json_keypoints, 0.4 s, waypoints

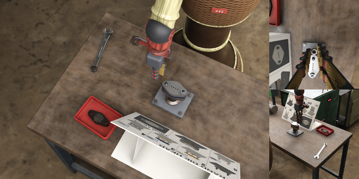R 525 -207 157, 0 0 -100, -97 24 0, 16. Camera 1139 -167 1356, -41 -8 -91, -15 99 -2
{"arm": {"points": [525.0, -207.1, 277.2, 542.2, -211.8, 157.1, 507.0, -202.9, 157.2]}}

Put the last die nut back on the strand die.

{"arm": {"points": [538.3, -172.4, 267.4, 552.5, -171.8, 147.4, 524.0, -172.7, 147.4]}}
